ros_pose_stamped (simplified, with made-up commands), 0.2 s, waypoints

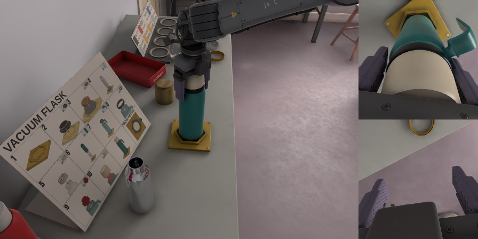R 296 -276 252, 1 0 -100, -54 -84 0, 94. L 545 150 197, 0 0 -100, -87 -49 0, 83. Base. Camera 700 839 738, -12 -72 -68, -99 17 0
right_pose: {position: {x: 0.2955, y: -0.2761, z: 0.2524}, orientation: {x: -0.959, y: 0.284, z: -0.003, w: 0.000}}
right_gripper: {position: 0.0940}
left_pose: {position: {x: 0.5446, y: 0.1498, z: 0.1973}, orientation: {x: 0.862, y: -0.507, z: 0.000, w: 0.002}}
left_gripper: {position: 0.0827}
base: {forward: 0.0000, left: 0.0000, turn_left: 0.000}

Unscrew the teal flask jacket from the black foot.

right_pose: {position: {x: 0.2956, y: -0.2762, z: 0.2524}, orientation: {x: -0.961, y: 0.277, z: -0.003, w: -0.001}}
left_pose: {position: {x: 0.5449, y: 0.1497, z: 0.1976}, orientation: {x: 0.876, y: -0.482, z: 0.000, w: 0.001}}
left_gripper: {position: 0.0479}
base: {forward: -0.0002, left: 0.0003, turn_left: 0.000}
